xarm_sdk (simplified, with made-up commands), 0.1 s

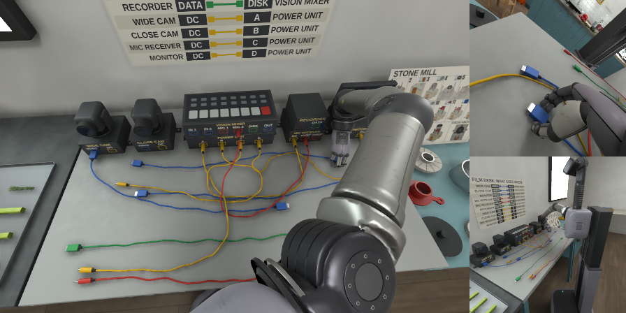R 240 -565 14, -8 -14 -99, -68 73 -5, 28, tips 12 19 104, 20 60 105, 5 60 105, -8 34 55. Base. Head -34 56. Camera 108 -42 626, 46 -31 -83, -56 -83 0
arm.set_servo_cartesian([240.0, -564.6, 14.1, -177.2, -9.0, -137.3])
arm.set_gripper_position(297)
arm.move_thumb(12.2, 18.8, 104.1)
arm.move_index(20.1, 59.6, 105.2)
arm.move_middle(5.3, 59.5, 104.9)
arm.move_ring(-8.3, 33.8, 55.2)
base.move(0.0, 0.0, 0.0)
head.move(-34.1, 56.0)

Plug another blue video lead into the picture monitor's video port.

arm.set_servo_cartesian([240.3, -565.0, 12.6, -177.1, -8.9, -137.3])
arm.set_gripper_position(214)
arm.move_thumb(12.2, 22.2, 104.1)
arm.move_index(20.1, 55.7, 105.2)
arm.move_middle(5.3, 55.8, 105.0)
arm.move_ring(-8.3, 33.9, 54.7)
base.move(0.0, 0.1, 0.0)
